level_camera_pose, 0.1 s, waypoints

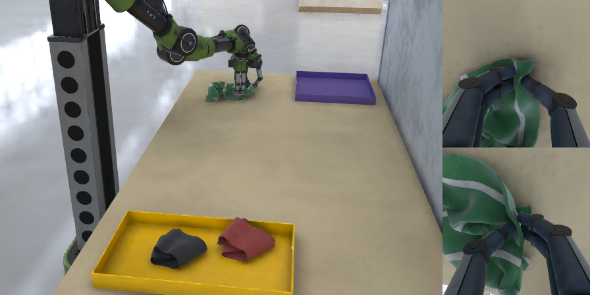R 76 725 2113, 0 100 0, 20 0 -98, 0, tips 0 -7 147, 12 10 148, -12 9 148. L 139 753 2258, -4 100 2, 91 4 -42, 5, tips 0 13 146, 12 -9 146, -12 -9 146. Base. Camera 1571, 0 43 90, 100 0 0
R519681778500600500520500402000t500500500i500500500m500500500 L535688815496600502591504458005t500500500i500500500m500500500 B500500500

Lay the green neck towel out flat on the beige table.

R519681778500600500521500402000t500505498i500494498m500495498 L534689815496600502591504458000t500499499i500505500m500506500
